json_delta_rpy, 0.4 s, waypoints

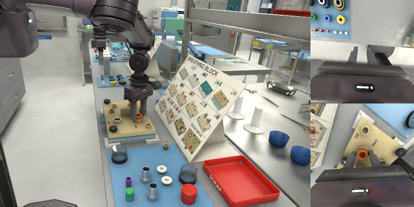R 472 -72 926, 0 0 -100, -81 -59 0, 42. L 368 389 1021, 0 0 -100, 0 -100 0, 27. Base. Camera 297 -837 1321, 27 87 -40, 96 -28 6

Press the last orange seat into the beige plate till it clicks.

{"right": {"position": {"x": -0.7, "y": -0.1, "z": 8.9}, "rotation": {"roll": 0.1, "pitch": -0.1, "yaw": 0.0}}, "left": {"position": {"x": -0.3, "y": 0.2, "z": 0.2}, "rotation": {"roll": -0.3, "pitch": -0.2, "yaw": 0.5}}, "base": {"forward": -0.3, "left": 0.3, "turn_left": 0.0}}
